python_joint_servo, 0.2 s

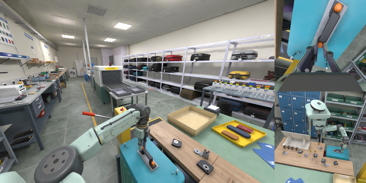R joints -91 98 80 103 -100 -98 73, 607 311 45, 0 0 -100, -100 -7 0, 15. Torso joints 619. Base. Head 37 17. Camera 230 57 535, 76 58 -29, 61 -80 0
arm.servo_j([-1.590, 1.710, 1.392, 1.790, -1.747, -1.717, 1.276])
arm.gripper.move(0.015)
torso.move(0.619)
base.move(0.000, 0.000, 0.000)
head.move(0.650, 0.293)

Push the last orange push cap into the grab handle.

arm.servo_j([-1.593, 1.695, 1.405, 1.802, -1.730, -1.707, 1.272])
arm.gripper.move(0.007)
